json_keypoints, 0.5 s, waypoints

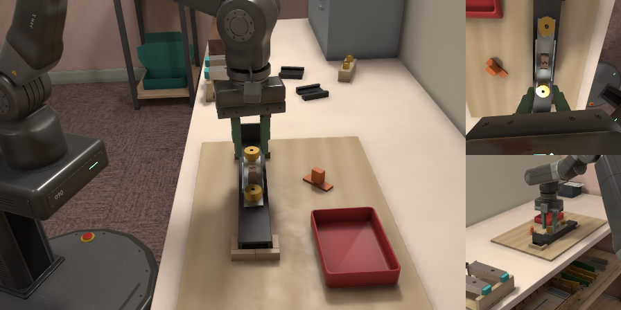R 646 -46 77, -1 0 -100, -87 -49 1, 35. Camera 889 -666 482, -35 77 -53, 92 38 -6
{"arm": {"points": [646.4, -45.4, 196.5, 669.7, -32.3, 76.3, 621.5, -59.0, 76.7]}}

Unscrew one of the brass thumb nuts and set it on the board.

{"arm": {"points": [646.1, -45.5, 194.0, 668.6, -61.4, 74.0, 622.3, -30.6, 74.1]}}
